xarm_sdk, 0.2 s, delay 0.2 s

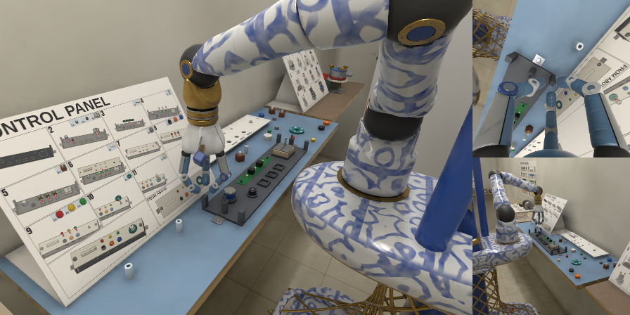R 370 244 81, 0 -1 -100, 100 4 0, 22, tips 0 -19 146, 16 9 146, -16 9 145. Base. Camera 56 663 433, 43 -76 -48, -86 -51 3
arm.set_servo_cartesian([370.3, 244.5, 80.9, -179.8, 0.6, 92.4])
arm.set_gripper_position(129)
arm.move_thumb(0.0, -19.1, 145.7)
arm.move_index(16.4, 9.3, 145.7)
arm.move_middle(-15.9, 9.2, 145.5)
base.move(0.0, 0.0, 0.0)

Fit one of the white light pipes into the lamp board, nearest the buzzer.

arm.set_servo_cartesian([377.3, 368.4, 80.1, -180.2, -0.1, 94.2])
arm.set_gripper_position(155)
arm.move_thumb(0.0, -21.0, 146.2)
arm.move_index(18.2, 10.2, 146.4)
arm.move_middle(-18.5, 10.9, 146.4)
